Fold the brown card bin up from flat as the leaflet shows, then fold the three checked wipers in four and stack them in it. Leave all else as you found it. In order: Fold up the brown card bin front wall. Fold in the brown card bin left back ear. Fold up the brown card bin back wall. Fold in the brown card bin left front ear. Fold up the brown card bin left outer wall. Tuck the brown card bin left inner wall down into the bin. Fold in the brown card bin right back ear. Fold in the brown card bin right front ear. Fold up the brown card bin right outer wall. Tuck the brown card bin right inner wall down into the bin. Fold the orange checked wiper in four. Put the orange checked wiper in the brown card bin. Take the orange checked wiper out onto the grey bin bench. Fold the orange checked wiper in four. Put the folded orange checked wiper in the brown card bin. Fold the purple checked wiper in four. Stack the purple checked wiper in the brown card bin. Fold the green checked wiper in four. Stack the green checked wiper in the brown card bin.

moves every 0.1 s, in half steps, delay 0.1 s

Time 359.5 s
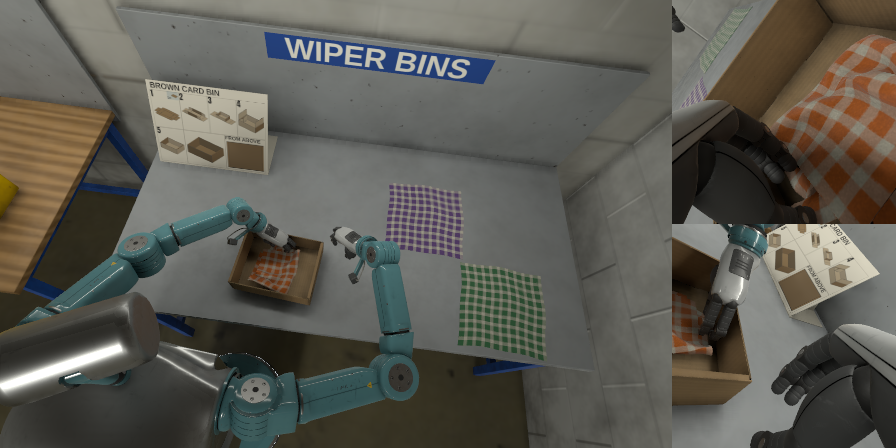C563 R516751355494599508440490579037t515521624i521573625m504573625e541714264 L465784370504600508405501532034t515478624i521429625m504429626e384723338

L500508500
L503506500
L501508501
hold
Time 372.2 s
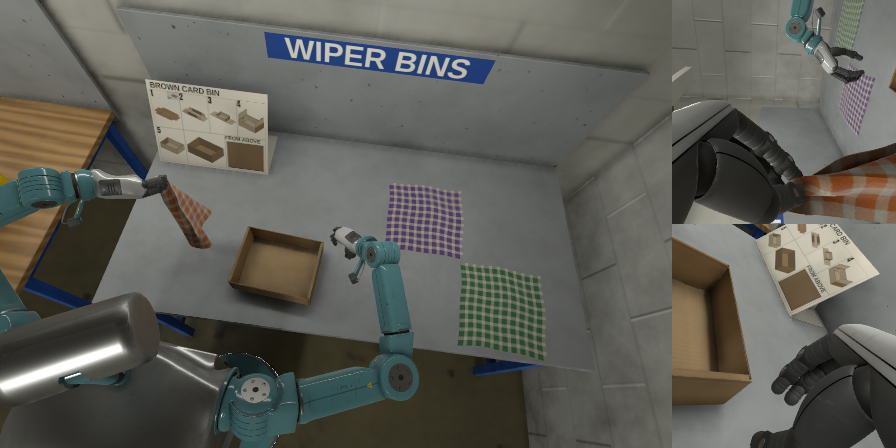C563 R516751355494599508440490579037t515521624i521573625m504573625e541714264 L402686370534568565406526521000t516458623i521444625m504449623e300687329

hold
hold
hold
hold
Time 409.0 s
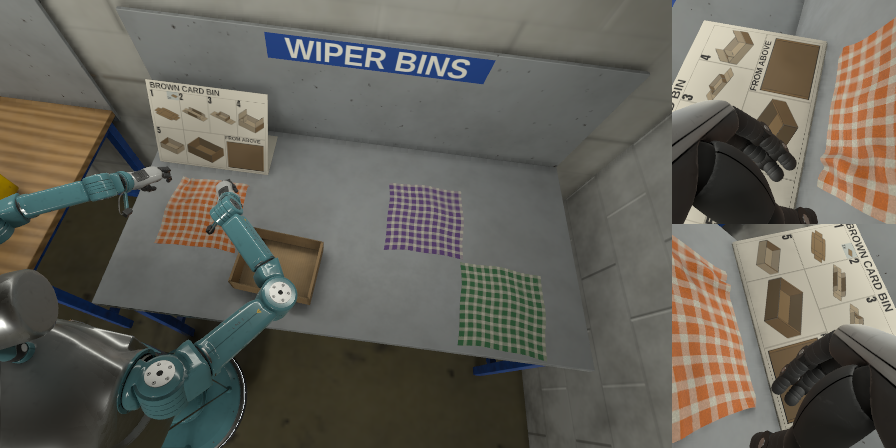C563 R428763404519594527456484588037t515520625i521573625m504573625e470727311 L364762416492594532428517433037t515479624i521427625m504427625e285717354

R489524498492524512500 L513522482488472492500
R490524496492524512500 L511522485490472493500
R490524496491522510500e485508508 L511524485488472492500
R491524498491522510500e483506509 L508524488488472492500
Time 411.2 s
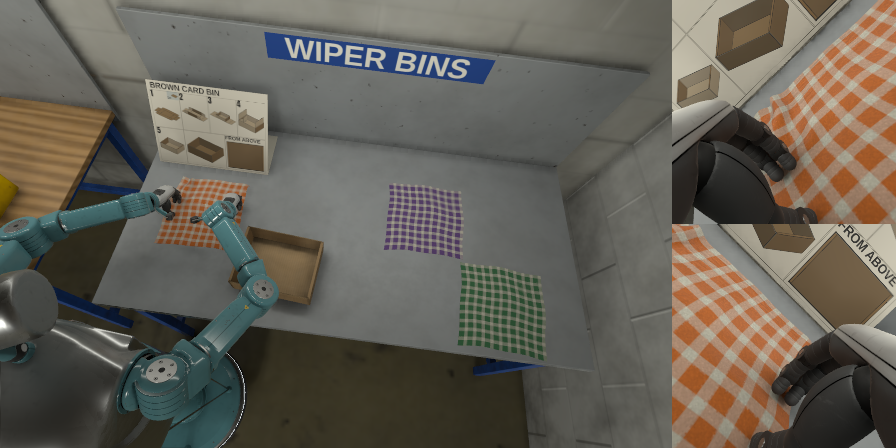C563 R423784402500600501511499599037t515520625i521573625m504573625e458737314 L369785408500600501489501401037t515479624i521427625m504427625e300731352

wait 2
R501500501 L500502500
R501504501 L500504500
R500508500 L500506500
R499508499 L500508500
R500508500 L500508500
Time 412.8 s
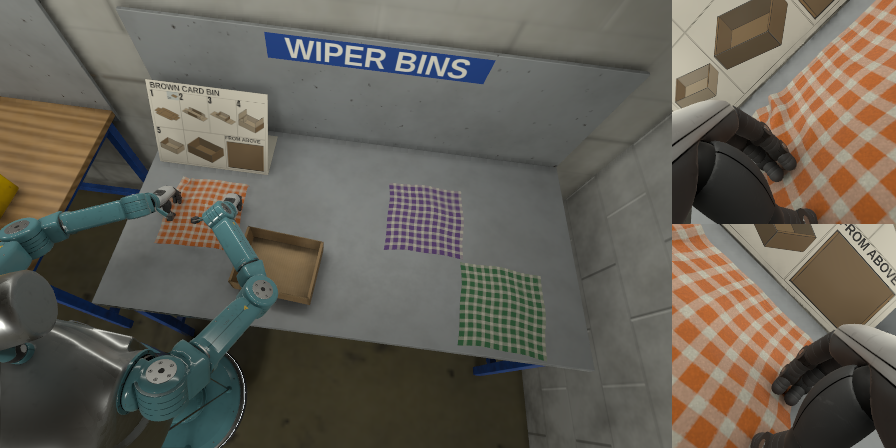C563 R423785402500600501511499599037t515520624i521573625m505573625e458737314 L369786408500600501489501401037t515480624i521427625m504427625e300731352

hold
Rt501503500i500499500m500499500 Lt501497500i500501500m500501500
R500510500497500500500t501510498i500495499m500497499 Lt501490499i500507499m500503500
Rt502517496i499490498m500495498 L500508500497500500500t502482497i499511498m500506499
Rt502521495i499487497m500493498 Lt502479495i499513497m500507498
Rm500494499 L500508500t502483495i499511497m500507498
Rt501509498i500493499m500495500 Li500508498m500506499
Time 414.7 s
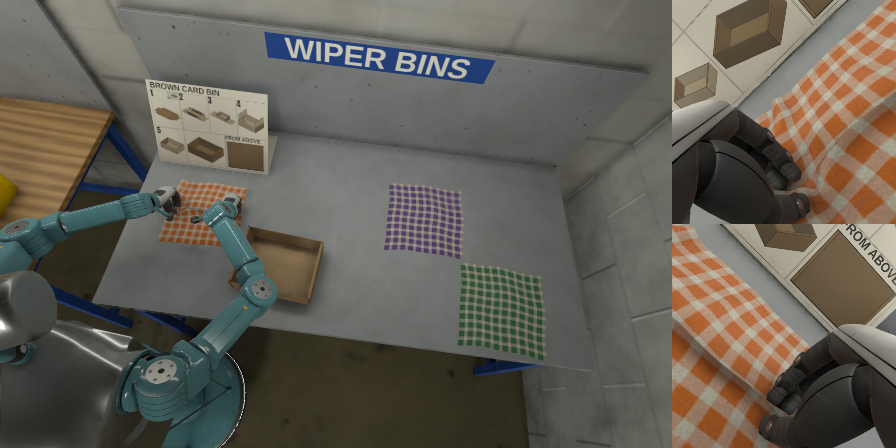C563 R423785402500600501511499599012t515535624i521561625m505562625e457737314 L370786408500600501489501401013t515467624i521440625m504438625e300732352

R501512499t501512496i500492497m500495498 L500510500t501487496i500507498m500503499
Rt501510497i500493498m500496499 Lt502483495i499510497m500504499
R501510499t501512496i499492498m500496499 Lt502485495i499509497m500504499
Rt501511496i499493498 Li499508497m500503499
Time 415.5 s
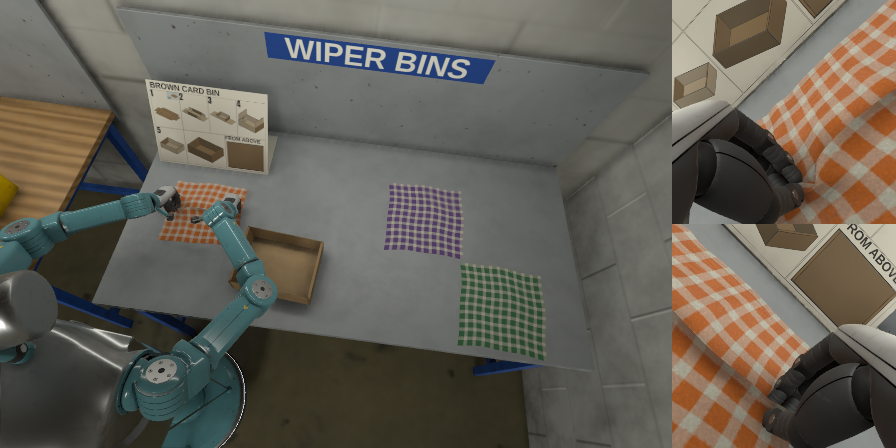C563 R423786402500600501511499599000t516541623i521556624m504555624e458737314 L370786408500600501489501401000t515458622i521444624m504444624e300732352

R501512499i499489496m500496499 Lt502487495i499510496
Li499510496
Li499511496
Rt502516494
Lt502486495m500504499
Rm500496498
hold
R503508500i500488495 L499508499t502485494i500512496m501505498
R503502500 L499502499
R503492500t501516493 L500492500
R500478500 L500478500i498513495
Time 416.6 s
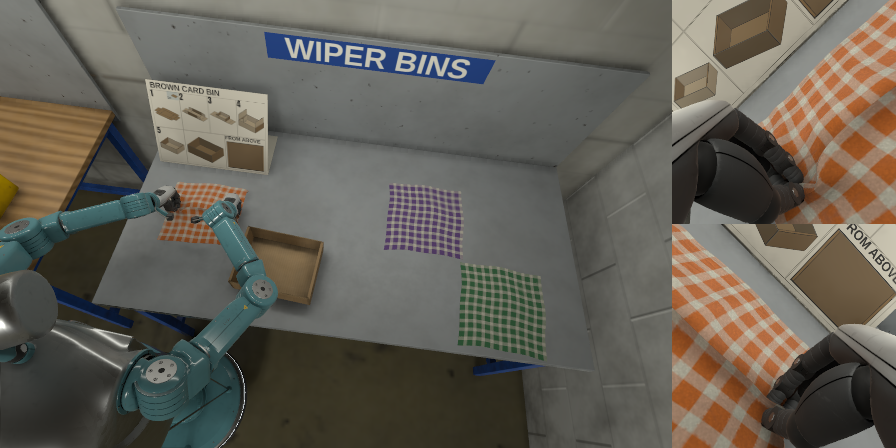C563 R423785402500600500511500599000t517542623i521556624m504553623e458737314 L369785408500600500489500401000t516457622i522445625m505445624e300731352

R500470500 L500468500m500505498
R500468500 L500468500
R500468500 L500470500t502485494
R500468500501502499500 L499468501503502500500
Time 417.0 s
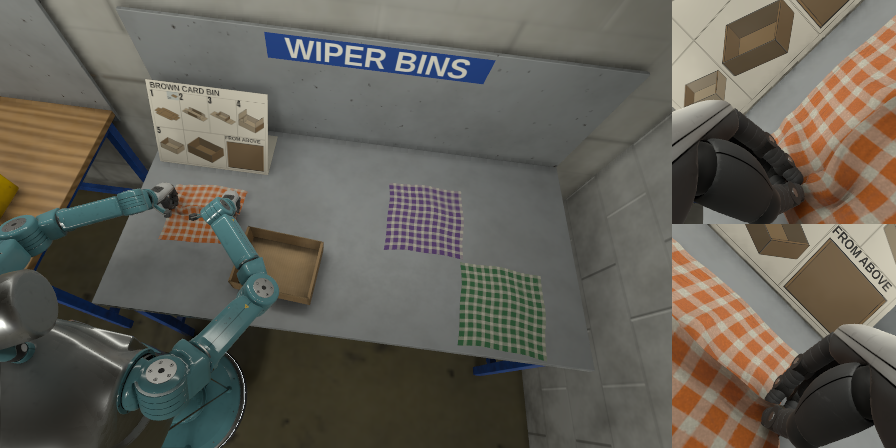C563 R423779402500600500511500599000t517542623i522556624m504553623e459734315 L370779408500600500489500401000t515457622i520445625m504445624e299729353

R499470499503502500500 L499468501
R497470500504502498500 L496470502504502501500
R496470499504504498500 L496470502506504500500
R496468499506504500500 L496470504506504500500
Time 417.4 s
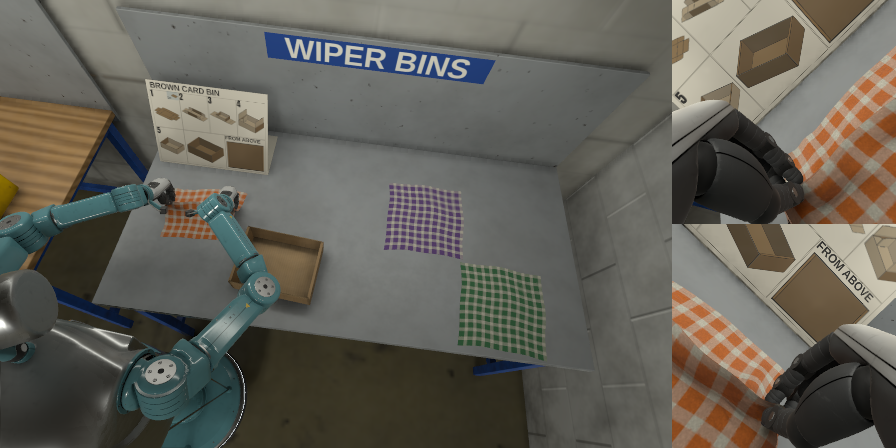C563 R423772402501600502513498599000t517542623i522556624m504553623e460733316 L369772408500600503487503401000t515457623i520445625m504445624e297726354

R494468497506504500500 L495470506504504498500
R496470499504504498500 L495470506504504498500
R494470497504504498500 L493470505506504500500e488482505
R494470497506504500500 L496470504506504500500
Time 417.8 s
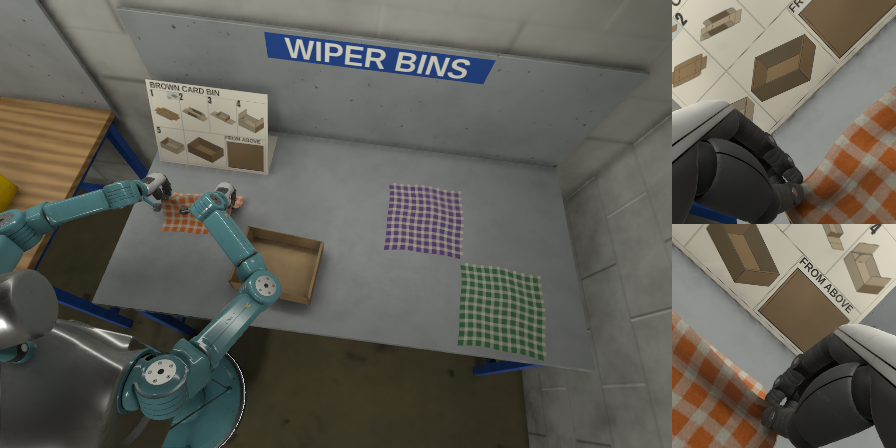C563 R422765402502600506516494599000t517542623i522556624m504553623e460731316 L368765410501600507484507401000t515457623i520445625m504445624e295723355

R494470497506504500500 L496468504506504500500
R497470497507504498500 L496470504507504498500
R496470496507504498500 L497470506507504498500
R496470496507504498500e506488503 L497470506508504500500
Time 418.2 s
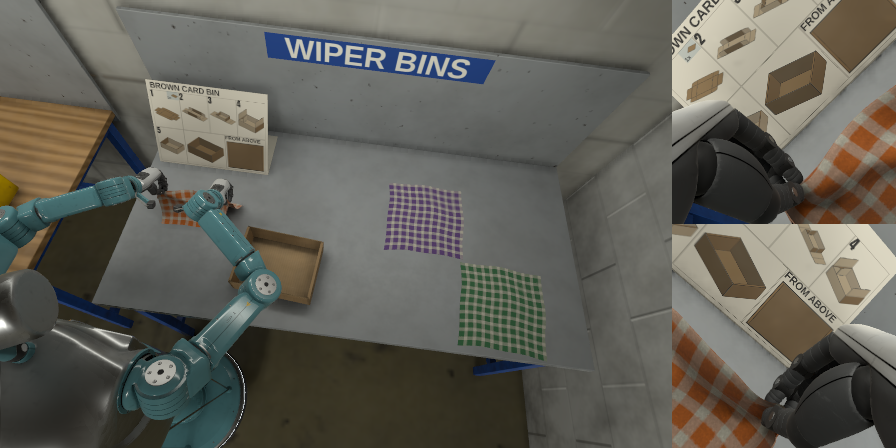C563 R421759401503599511519488598000t517542623i522556624m504553623e461730317 L367759411502599511481512402000t515457623i520445625m504445624e293721355

R496474496507504498500 L499472504507504498500
R497480497507504498500 L499480504504504498500
R499486499 L500486503503502500500
hold
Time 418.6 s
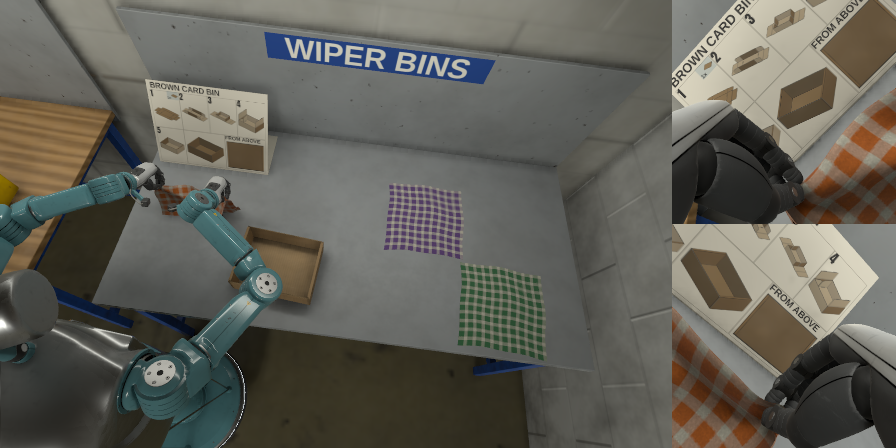C563 R420753400504599516521483596000t517542623i522556624m504553623e461728317 L367753412503599516479516404000t515457623i520445625m504445624e291719355

hold
hold
hold
hold
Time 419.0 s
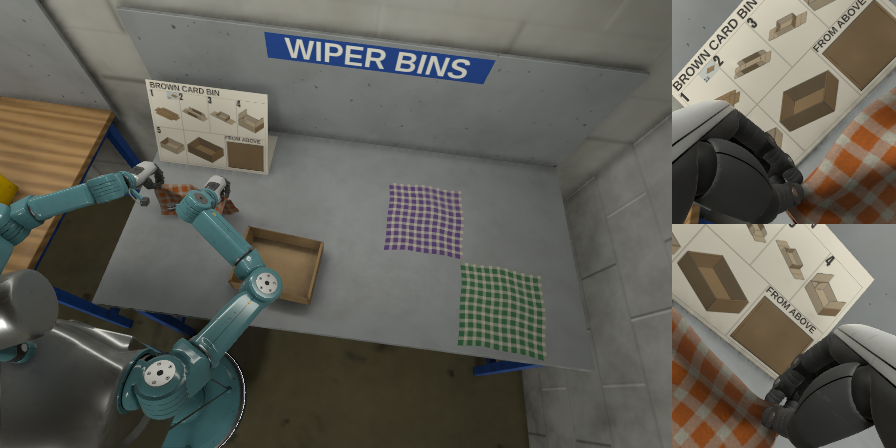C563 R420753401504599516521483596000t517542623i522556624m504553623e461728317 L367753412503599516479517404000t515457623i520445625m504445624e291719356

hold
hold
hold
hold
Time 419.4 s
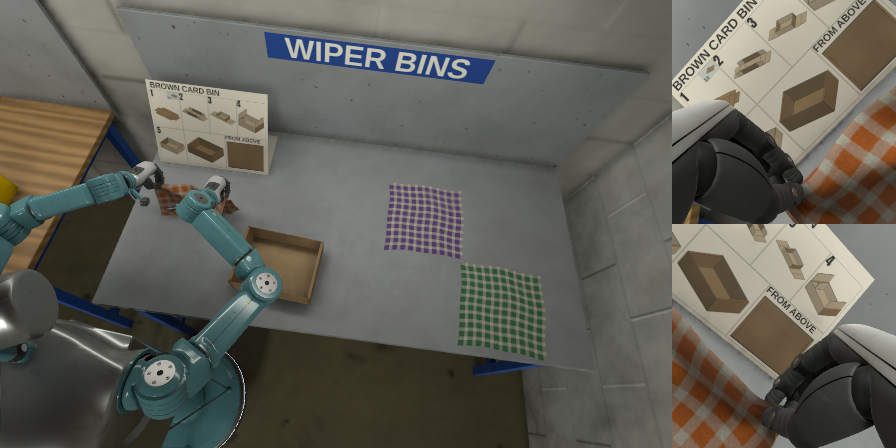C563 R420753401504599516521483596000t517542623i522556624m504553623e461728317 L367753412503599516479516404000t515457623i520445625m504445624e291719356

hold
hold
hold
hold
hold
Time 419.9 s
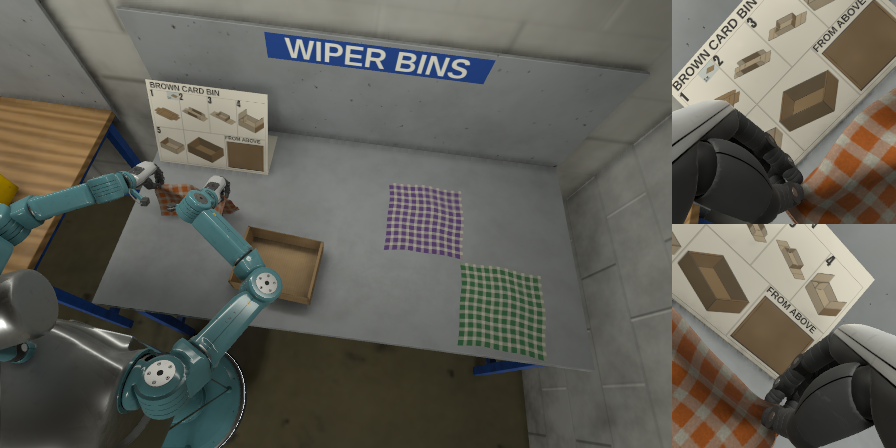C563 R420753401504599516521483596000t517542623i522556624m504553623e461728317 L367753412503599516479516404000t515457623i520445625m504445624e291719356

hold
hold
R500496492 L498496493
R498490482 L495490485
R494484473 L490484475501500499500
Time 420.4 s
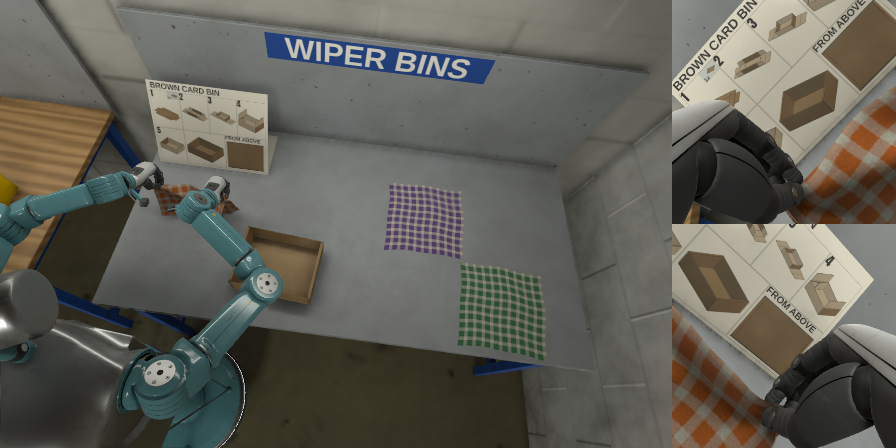C563 R420752399504599516521483596000t517542623i522556624m504553623e462728316 L366752410503599516479516404000t515457623i520445625m504445624e290719355

R494482468 L488482468
R495482463500500500500 L488484465
R495484463 L490486464e480492498
R492490464 L490490464
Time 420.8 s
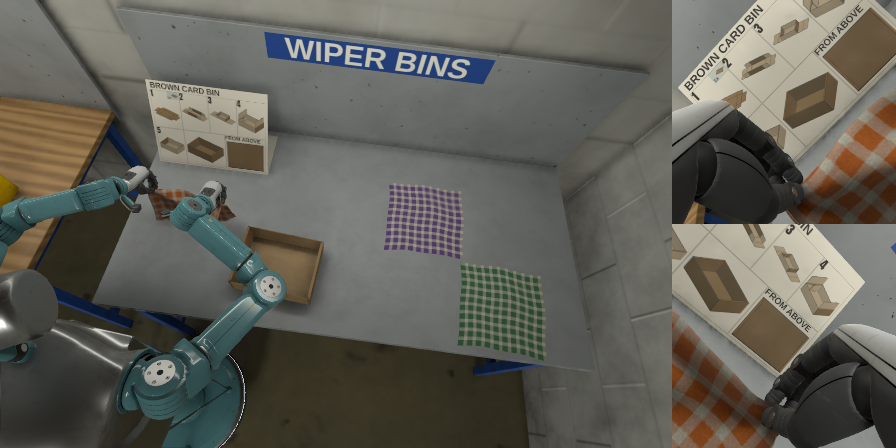C563 R418748391504599517521483596000t517542623i522556624m504553623e465729315 L364748403504598517479517404000t515457623i520445625m504445624e286718355

R492494464 L491494465
R494496462 L492498464
R492500464499500501500e512500489 L492498464
R491500462 L491500462
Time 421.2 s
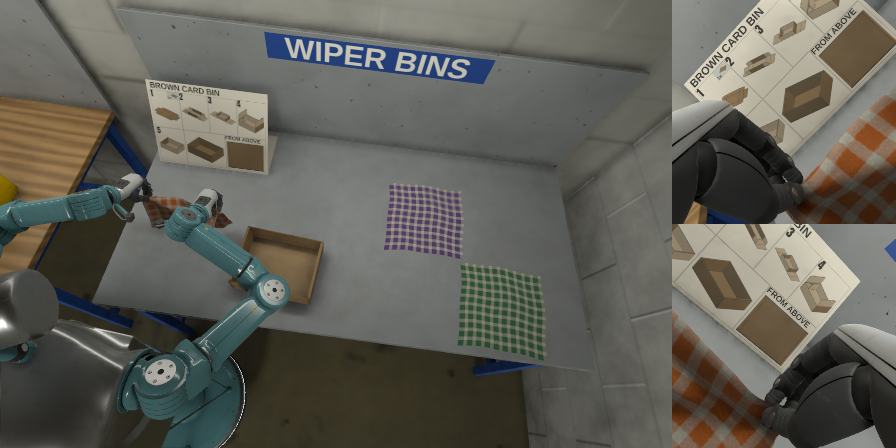C563 R417748383504599516521483596000t517542623i522556624m504553623e467729312 L362747395504598517479517404000t515457623i520445625m504445624e283719354

R491500462 L491502462497500500500
R491500462 L491502462
R492500464497500500500 L491500462
R492502461 L491500462
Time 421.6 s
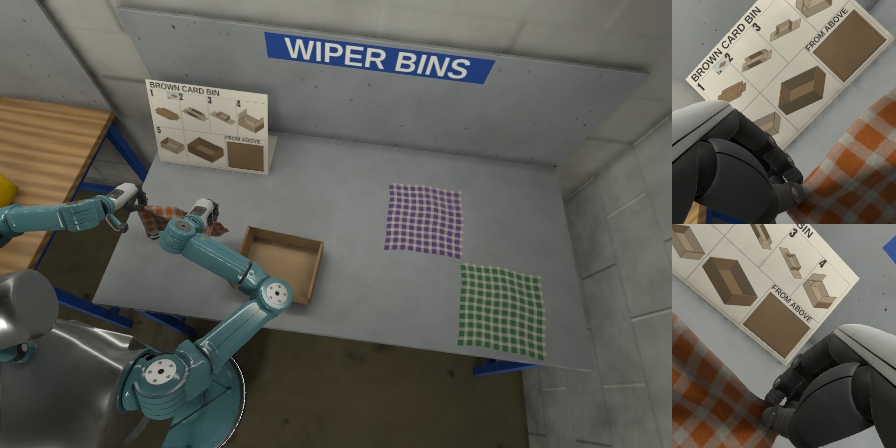C563 R415747375503599516521484596000t517542623i522556624m504553623e468730311 L360748387504599516479517404000t515457623i520445625m504445624e281720353

R492502461 L491500462
R491500462 L492500461497500500500e493496499
R491500462497500500500 L492502461
R491502459 L492502461
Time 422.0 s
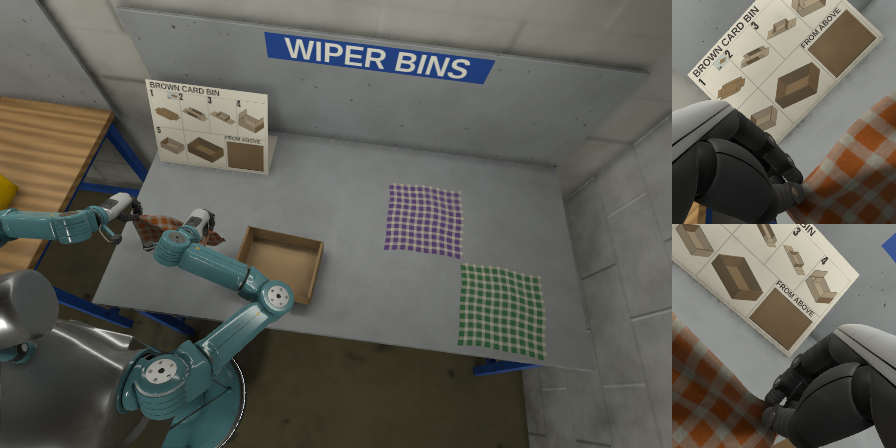C563 R413748366503599515521485596000t517542623i522556624m504553623e469732309 L358748378504599515479516404000t515457623i520445625m504445624e279720352

R491502459 L491502459499500501500
R491502459 L491502459
R491502462497500500500e501500499 L491502462497500500500
R493502469e504494501 L493502469
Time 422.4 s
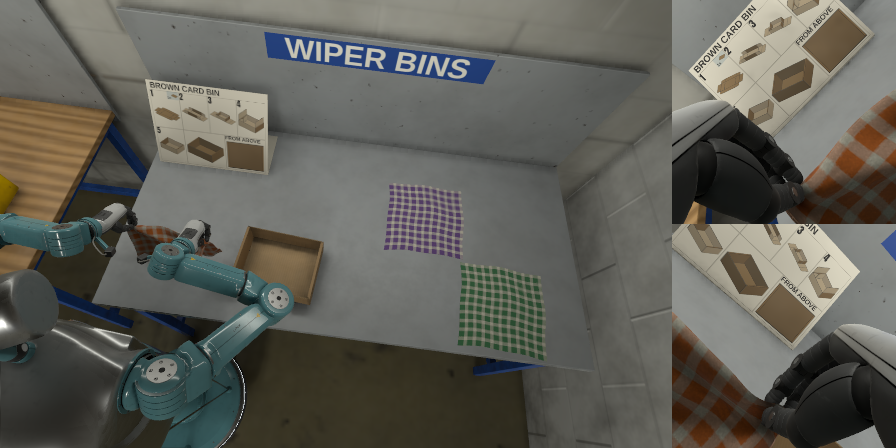C563 R411748357503599514521486597000t517542623i522556624m504553623e469733308 L356748370504599514479515403000t515457623i520445625m504445624e279721351

R495500479e506490503 L496500478
R497500489 L498502487
L498500496499500501500
hold
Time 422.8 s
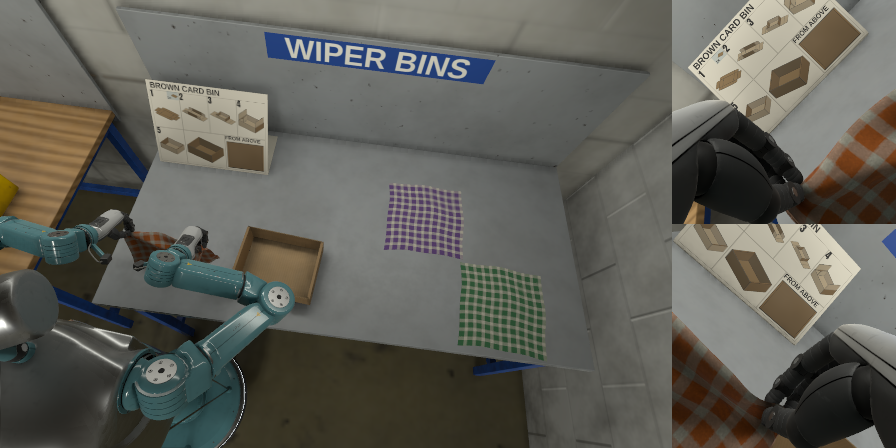C563 R410748354503599514521486597000t517542623i522556624m504553623e469732309 L356748366503599514479514403000t515457623i520445625m504445624e279722351

L501500501
hold
hold
hold
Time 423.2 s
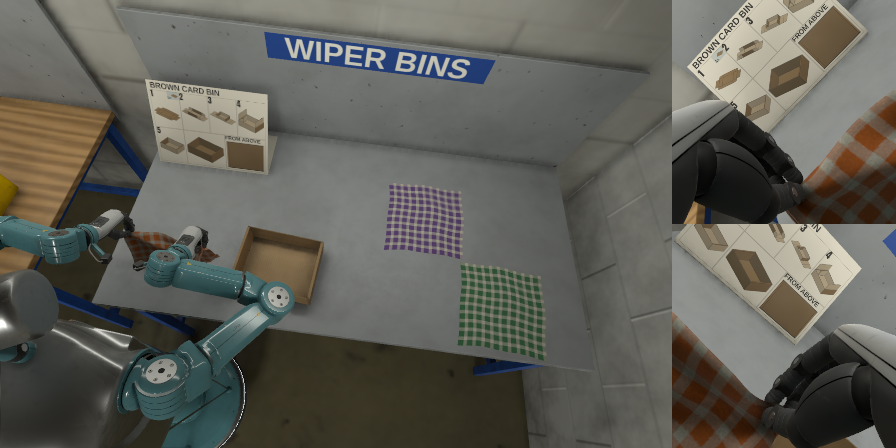C563 R410748354503599513521486597000t517542623i522556624m504553623e469732309 L356748366503599514479514403000t515457623i520445625m504445624e279721351

hold
hold
hold
hold
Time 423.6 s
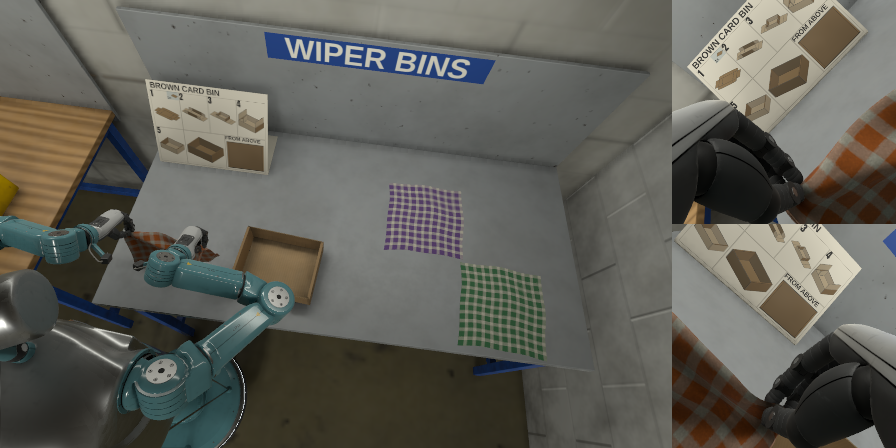C563 R410748354503599513521486597000t517542623i522556624m504553623e469732309 L356748366503599514479514403000t515457623i520445625m504445624e279721351

hold
hold
R500506494 L500506494
R497514489503500500500 L499514489503500500500
R496522486 L499522486
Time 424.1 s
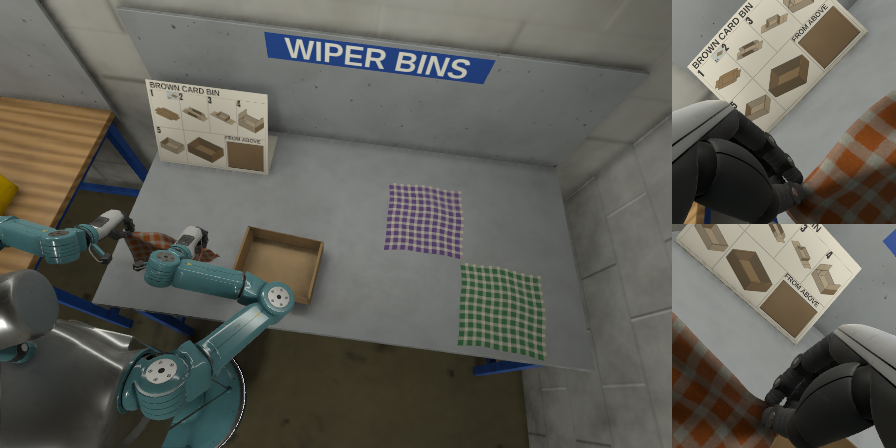C563 R410749354503599514521486597000t517542623i522556624m504553623e470733308 L356749366503599514479514403000t515457623i520445625m504445624e279722351

R496526486503500500500 L501526487504500498500
R497528492503500500500 L501526493
R499524499 L501524499
R502522507 L502522510499500501500
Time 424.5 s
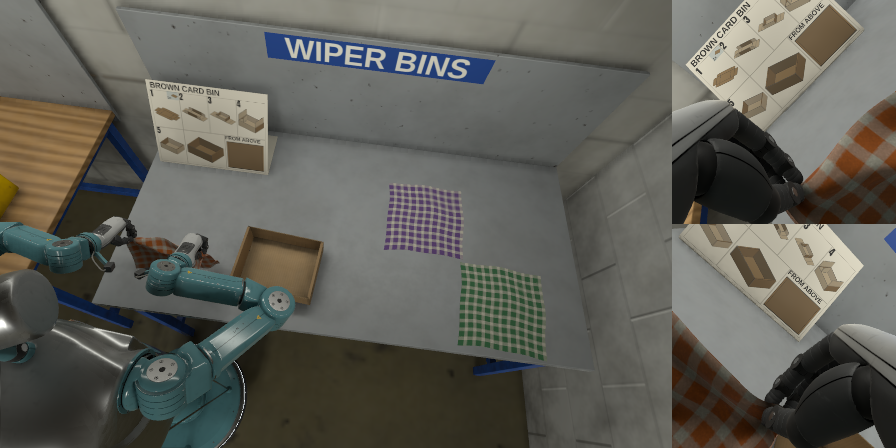C563 R409755352503599516521484596000t517542623i522556624m504553623e470736305 L356755364504599516479517404000t515457623i520445625m504445624e279726350

R504520517496500502500 L502520518496500502500
R506520527493500502500 L504520525493500502500
R507518531493500502500 L507518531493500502500e499494501
R507518531494500500500 L507516531494500500500
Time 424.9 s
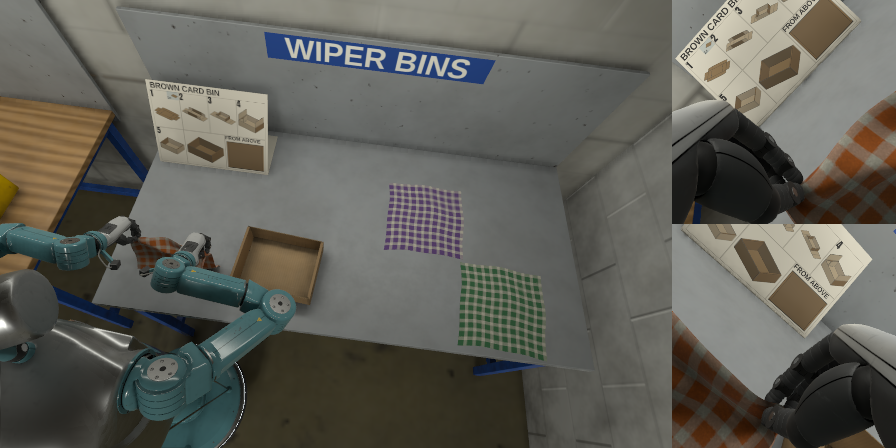C563 R410759356502599513521487597000t517542623i522556624m504553623e470737304 L357759368503599513479513403000t515457623i520445625m504445624e278726349

R507516528494500500500 L507516528494500500500
R506518527493500502500 L506518527493500502500
R506518527494500503500 L506520527493500502500
R506518527494500503500 L506518527493500502500
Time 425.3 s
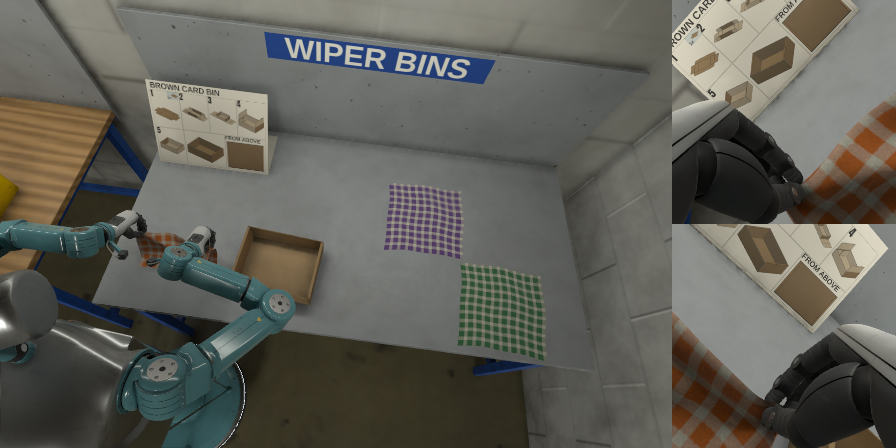C563 R412763362502600507522492597000t517542623i522556624m504553623e470737304 L358763374501600508478508403000t515457623i520445625m504445624e279726350

R504518525493500502500 L507518525493500502500
R504518525493500502500 L507518525493502502500
R507518525493500502500e499494507 L504518525494500500500
R507518525493500502500 L504518525494500500500
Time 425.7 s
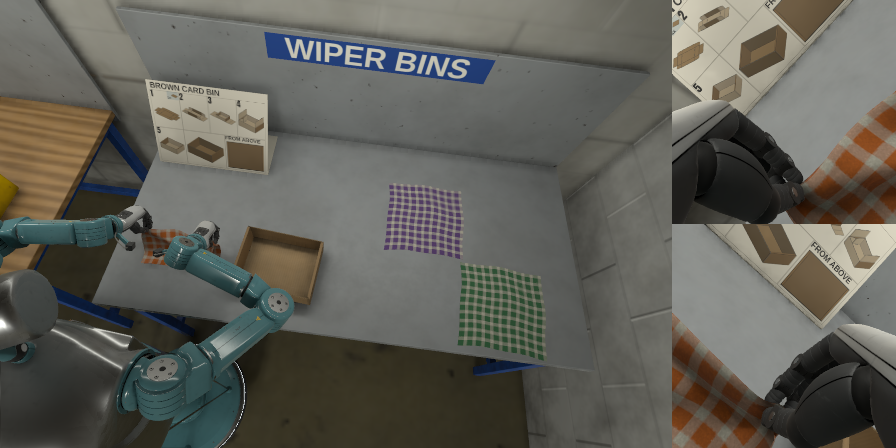C563 R413767367500600502522498598000t517542623i522556624m504553623e469736306 L359767379500600502478502403000t515457623i520445625m504445624e281727350

R507518525493500502500 L505518524493500502500
R504520525493500502500 L505518524493500502500
R504520525493500502500 L507520525493500502500
R505520524493500502500 L504520525493500502500
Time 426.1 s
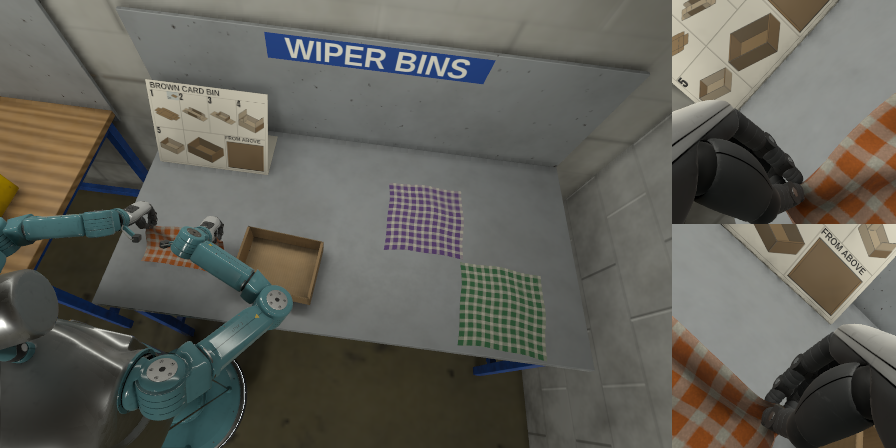C563 R414771372499600496522504598000t517542623i522556624m504553623e467736308 L360771384499600497478497402000t515457623i520445625m504445624e283728351

R507520525493500502500 L505520524493500502500
R505518524493500502500 L505520524494500500500e512496505
R504518525493500502500 L506520527494500500500
R506518527494500500500 L506518527493500502500
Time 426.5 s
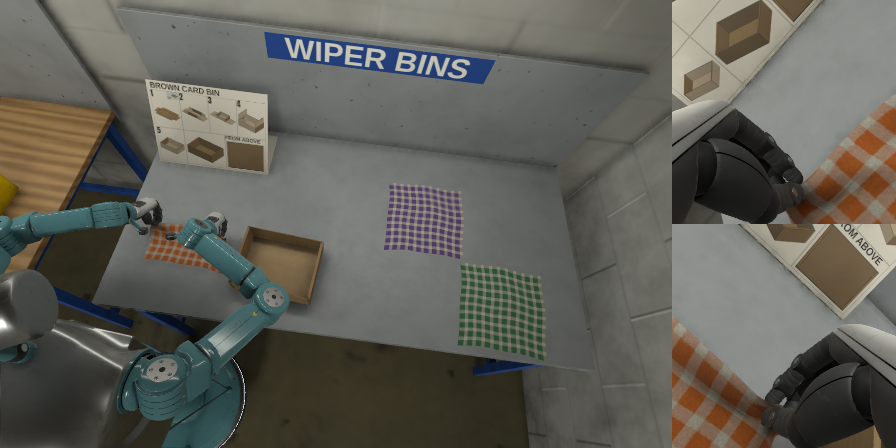C563 R415776377498600490522510597000t517542623i522556624m504553623e465736310 L362776390498600492478491403000t515457623i520445625m504445624e286727352

R506518527493500502500 L507516525492500500500
R507518525493500502500 L506516527492500500500
R506518527494500503500 L506518527493500502500
R506516527493500502500 L506516527493500502500
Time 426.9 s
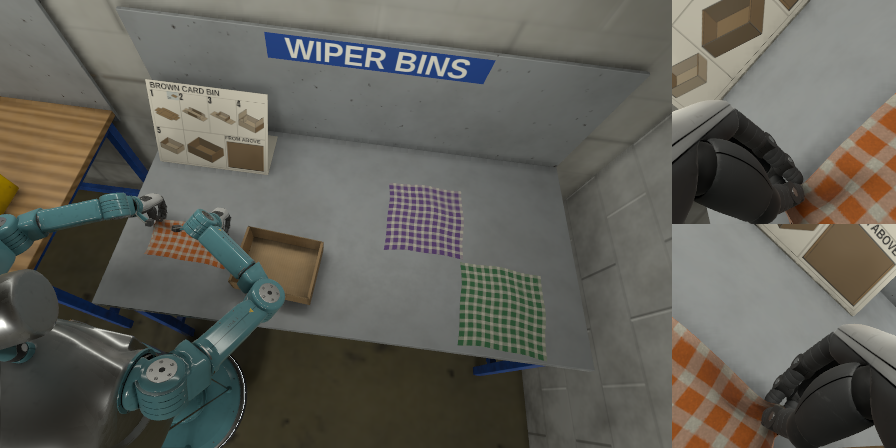C563 R416780383497599485521515596000t517542623i522556624m504553623e461736312 L363780395497599485478485404000t515457623i520445625m504445624e291728353

R507514528493500502500 L506514527493500502500
R506514527493500502500 L506512529494500500500
R506512527496500502500 L507512528494500500500
R505508524497500500500 L504510522496500502500
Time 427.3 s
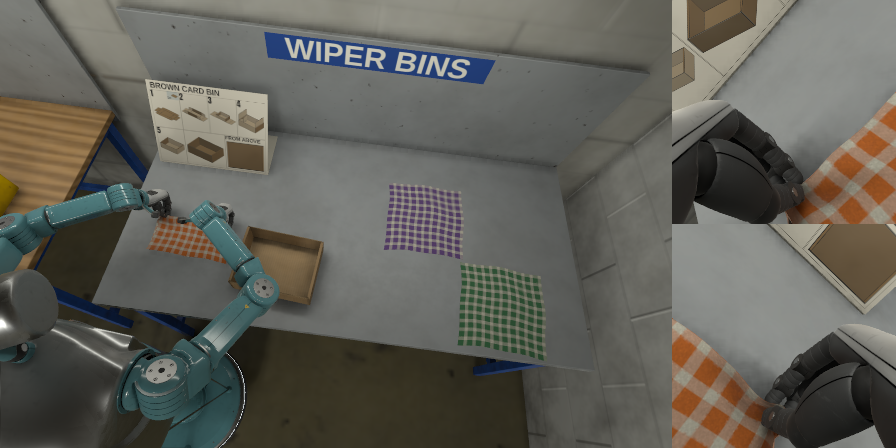C563 R417783389495598480521521595000t517542623i522556624m504553623e457735316 L364783401496598480478480405000t515457623i520445625m504445624e296728354

R504506517497500500500 L505506515
R500502508 L502502510
hold
hold
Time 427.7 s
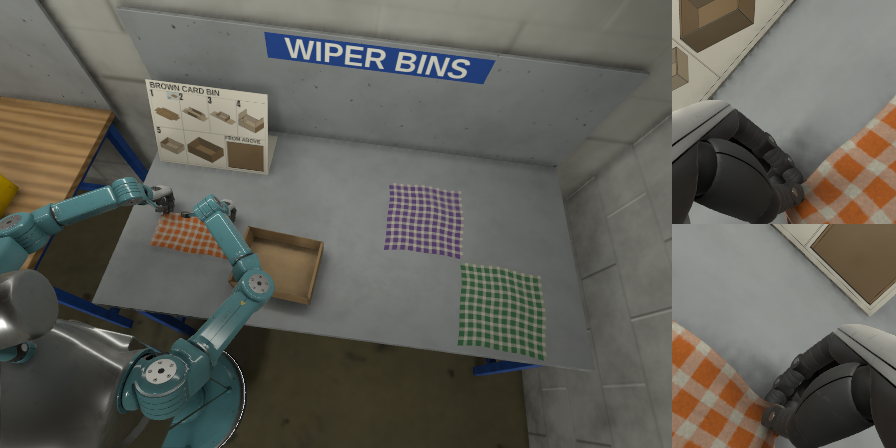C563 R418784392495597478521523595000t517542623i522556624m504553623e455734317 L365784404495598479479478405000t515457623i520445625m504445624e298727354

hold
Rt500513495i499490497m500499500 Lt502486494i500512495
Rt500511496i499491497 Lt501494498i500507498m500502500
R501500501t500510496i499492497m500500501 Lt500504501i500499500m500498501
Rt500503499i499496499m500502501 Lt500508502i500497500m500496501
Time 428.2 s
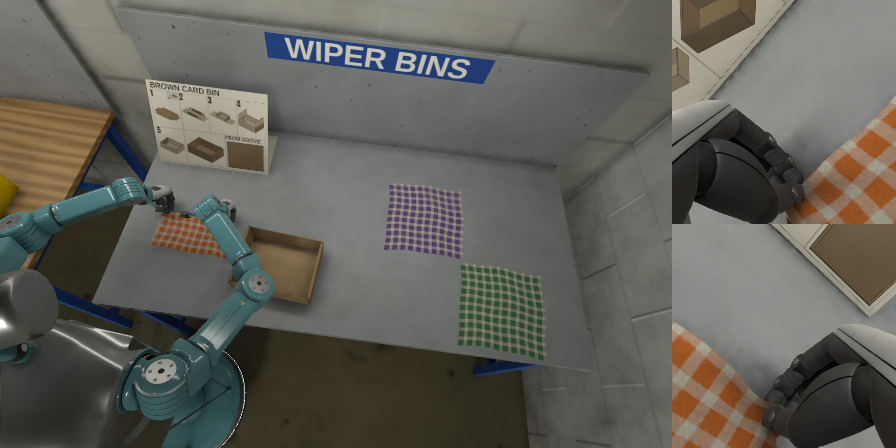C563 R418784392495597478521522595000t516542623i522556625m504553623e455735317 L365784404495598479479478405000t515457623i521445625m504445625e298727354

Rt499496501i499501500m500505502 Lt500508502i500496500
Rt499493502i500503501m500506502 Lt500506501
Rt499490501i500506500m500508501 L501500501t500505500i500496500m500497500
R500500503 L500500503t500503500
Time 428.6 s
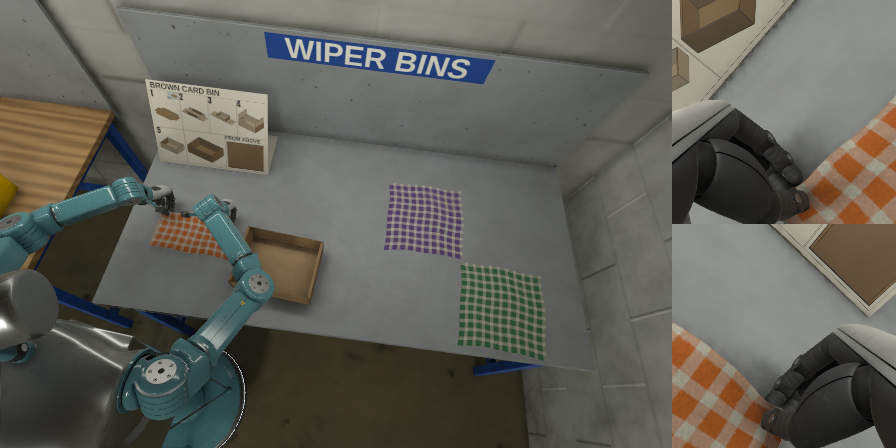C563 R418784392495597478521522595005t515538624i521557625m504558625e455734317 L365784404495598479479478405009t515465624i521441625m504441625e298727354

Ri500504500m500504500 L500498503t500504500i500496500m500495500
R500498503t500496500i500504500m500503500 L500498503t500503500i500497500
R502496507t500496500i500505500m500504500 L502498504t500505500i500495500m500495500
R503494511t500496500m500504500 L502496510t500504500
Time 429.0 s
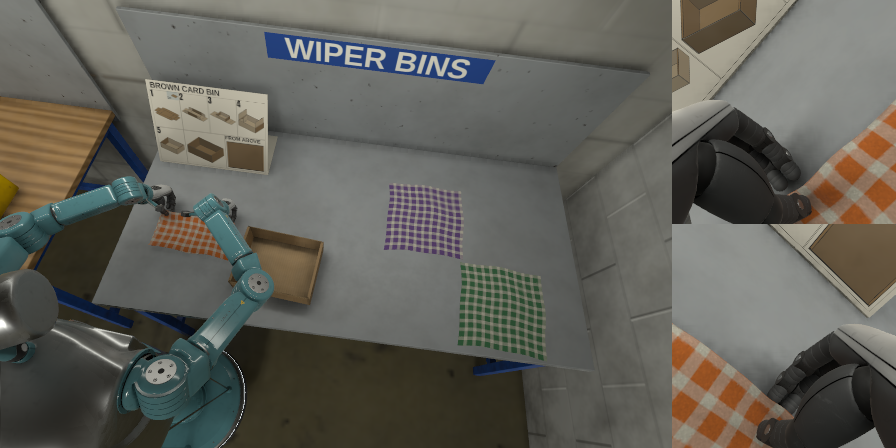C563 R418783393495597478521522595017t515531624i521563625m504563625e455734318 L365783405495598479479478405017t515469624i521437625m504437625e299727354

R504490514t500496500i500504500m500505500 L504492514t500505500i500495500m500496500
R504484514t500495500i500504500m500505500 L504486514t500504500i500496500m500496500
R500470508503496500500t501495500i500504500m500505500 L503474511500502500500t500505500i500496500m500496500
R499448499506490500500t501495500i500505500m500504500e520478502 L502460504503506500500t500504500i500496500m500496500
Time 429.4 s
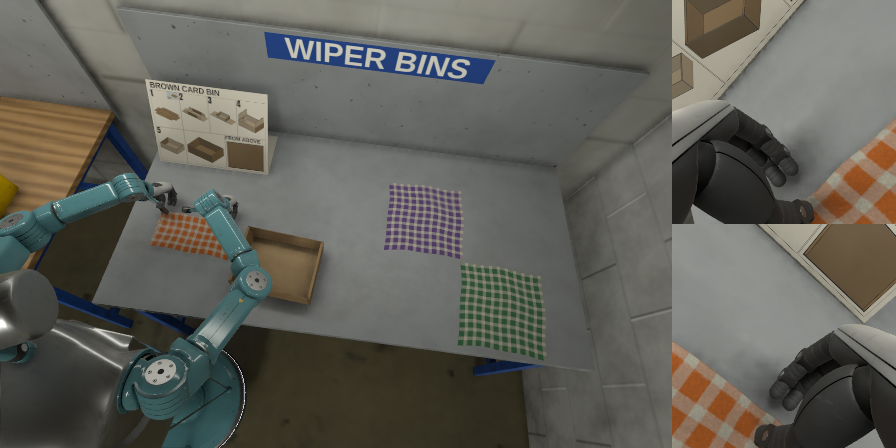C563 R419780395495598478521522595028t515526624i521568625m504569625e454732319 L366781407495598479478478405027t515474624i521432625m504432625e301725355

R498444493508484500500t500496500m500503500 L498452496507512498500t500504500i500496500m500496500
R498460493508478500500t500497500m500502500 L498454490507516498500t500503500
R498478493506472500500 L497466489506522497500m500498500
R497488492504468501500 L499480489504528496500e473488500
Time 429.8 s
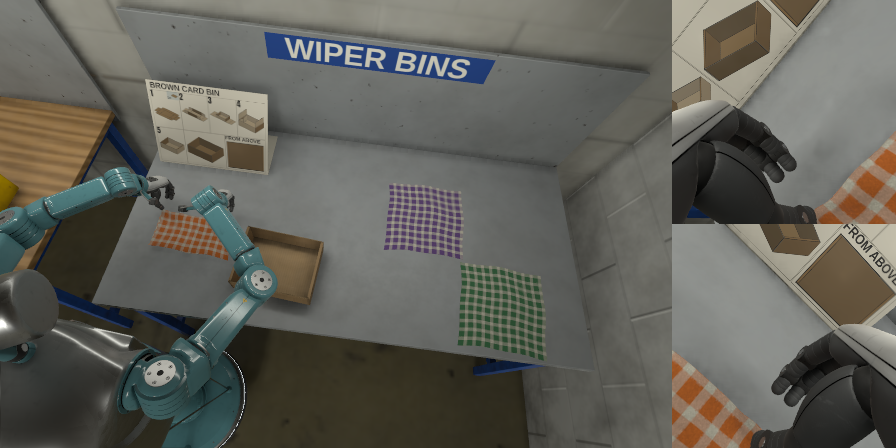C563 R419771394498599484507516598036t515521624i521573625m504573625e459729318 L366772406494598483469482407035t515478624i521428625m504428625e296722355

R495492493504466501500 L501490484503532497500
R494494495504466501500 L500492482503532497500
R494494495504466504500 L500494479503532497500
R493494493504466504500 L500494479504532496500
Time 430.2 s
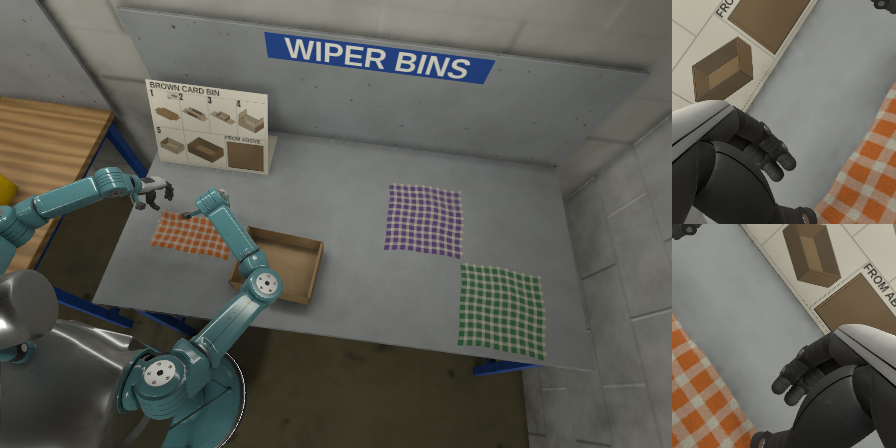C563 R418769393501599487482513598037t515521624i521573625m504573625e463729316 L365769403493599488447486416036t515479624i521427625m504427625e290721355

R493496493504466501500 L503496476504534496500
R493496493504466501500 L502496474503532497500
R491496495503466503500 L503496473501532496500
R491498495503466503500 L504496469501532496500
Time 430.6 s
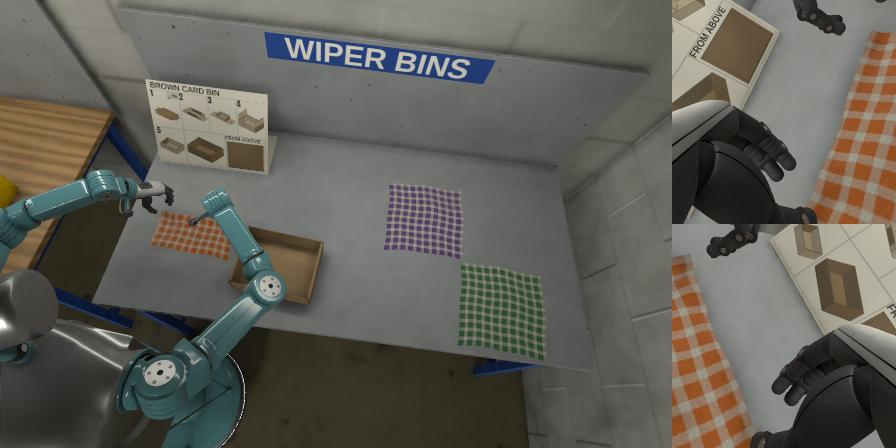C563 R416768392503600491457510590037t515521624i521573625m504573625e464729315 L366768398494599492428490431036t515479624i521427625m504427625e286722353

R490498496506466503500 L504498466503532497500
R488498495506466503500 L504498466503532497500
R488498495504466501500 L505498464503534497500
R488500495504466501500 L504500460503532497500
